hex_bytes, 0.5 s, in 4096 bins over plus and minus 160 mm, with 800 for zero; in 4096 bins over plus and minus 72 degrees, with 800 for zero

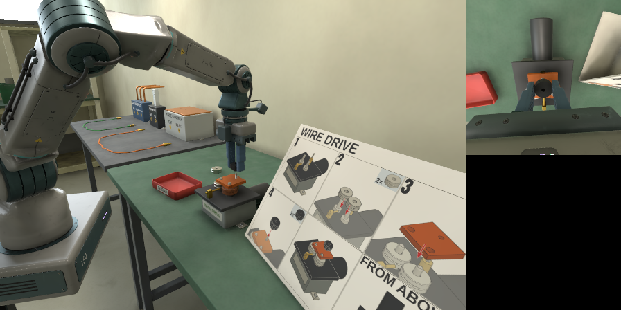R 2 265 705, 0 100 0, 62 0 -79, 29. Camera 1256, -1 32 95, 100 2 0

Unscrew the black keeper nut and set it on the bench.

5F59E7744800806B32D56
